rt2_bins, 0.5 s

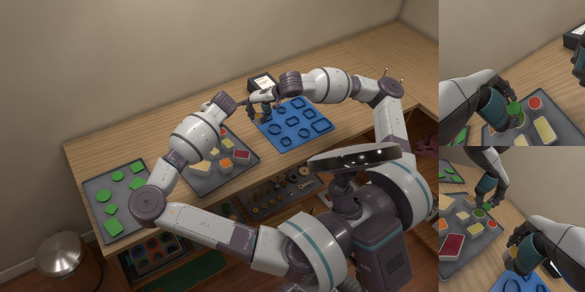R 699 -97 138, 0 -1 -100, 94 34 0, 25, tips 22 35 153, 34 79 154, 9 82 154. L 768 92 130, -1 0 -100, -100 0 1, 34, tips 21 -29 153, 34 -83 155, 9 -82 154. Base. Camera -148 640 1248, 55 -35 -76, -55 -84 -1

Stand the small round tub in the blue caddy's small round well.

0 159 37 127 130 129 128 233 128 128 128 128 128 128 128 128 128 129 46 128 127 128 130 215 129 129 128 128 128 128 128 128 128 128 128 128
